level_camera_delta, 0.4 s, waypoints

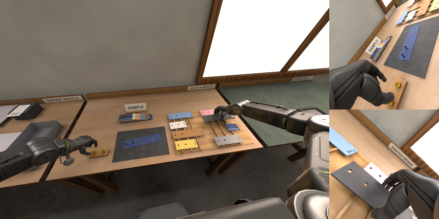R 367 569 504, -3 100 0, -15 0 99, 52, tips 12 5 104, 18 70 105, 3 71 105, -11 70 102, -23 67 92. L -362 529 248, 0 100 0, -35 0 -94, 17, tips 13 -19 104, 13 -60 105, 5 -37 63, -8 -34 56, -18 -33 51. Base. Camera 625, 0 71 71, 100 0 0

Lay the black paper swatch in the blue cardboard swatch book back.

R345494452500496501485t500504500i500497500m500500500r500499500l500500500 L500500500t500500500i500500500m499500500r500500500l500500500
